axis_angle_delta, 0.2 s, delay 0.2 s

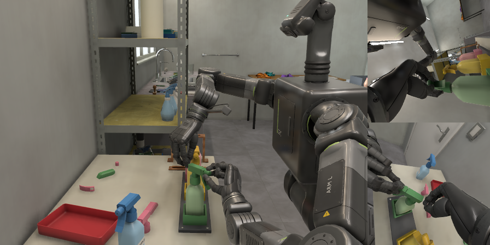R 365 -41 191, 0 0 -100, 70 72 0, 0, tips 15 42 124, 23 51 125, 6 50 125, -10 41 61, -21 40 55. L 295 29 184, 71 -70 0, 61 62 -50, 5, tips 15 -35 123, 24 -54 125, 4 -56 125, -10 -43 56, -22 -42 51. Base. Camera 354 855 564, 2 -97 -26, -100 -2 0

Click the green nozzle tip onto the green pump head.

right position: 0.2 -0.3 0.2; thumb: 0.0 0.3 -0.1; index: 0.0 -0.1 -0.1; middle: 0.0 -0.2 -0.1; ring: 0.0 0.0 0.0; little: 0.0 0.0 0.0
left position: 0.4 0.5 -0.1; rotation: 0.05 0.06 -1.00 6.7; gripper: 0.0; thumb: 0.3 -2.2 -0.9; index: -0.3 1.2 -0.5; middle: 0.1 1.2 -0.6; ring: 0.0 0.0 0.0; little: 0.0 0.0 0.0
base: 0.0 0.0 0.0
